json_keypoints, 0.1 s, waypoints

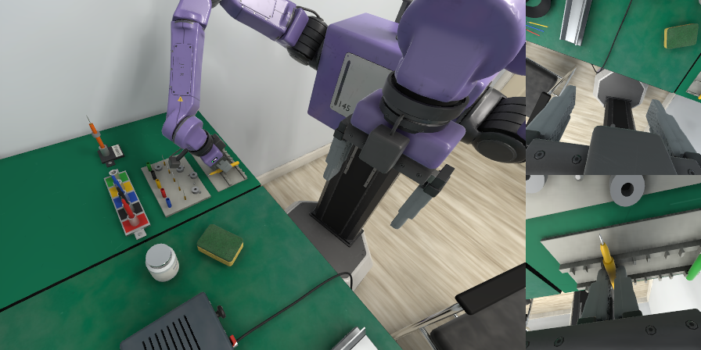R 362 -258 29, -49 8 -87, -17 -99 0, 10. L 431 137 340, 0 0 -100, 0 -100 0, 94. Base. Camera 692 182 600, -51 -44 -74, -71 70 7
{"right": {"points": [420.9, -267.7, 133.1, 364.1, -243.3, 29.2, 359.0, -272.6, 29.3]}, "left": {"points": [430.7, 137.5, 460.1, 430.8, 80.4, 340.1, 430.8, 194.4, 340.1]}, "base": [0.0, 0.0, 0.000]}

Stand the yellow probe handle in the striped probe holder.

{"right": {"points": [420.5, -267.6, 138.2, 364.0, -244.3, 34.1, 359.3, -271.6, 34.2]}, "left": {"points": [431.0, 137.1, 460.1, 431.0, 80.1, 340.1, 431.0, 194.1, 340.1]}, "base": [0.1, 0.0, 0.000]}
